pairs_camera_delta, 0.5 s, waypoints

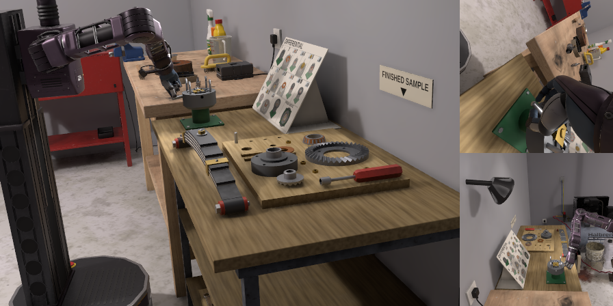R -193 -190 1989, 45 88 15, -17 -8 98, 8, tips 15 25 90, 15 54 92, 6 37 62, -9 34 55, -18 33 49. Base. Camera 514, -7 -95 -31

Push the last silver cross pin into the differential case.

position x=-21 y=+5 z=-14 grip=-1 thumb thumb_x=+0 thumb_y=+1 thumb_z=+0 index index_x=+0 index_y=+0 index_z=+0 middle middle_x=+0 middle_y=+0 middle_z=+0 ring ring_x=+0 ring_y=+0 ring_z=+0 little little_x=+0 little_y=+0 little_z=+1 | base forward=+0 left=+0 turn_left=+0.0
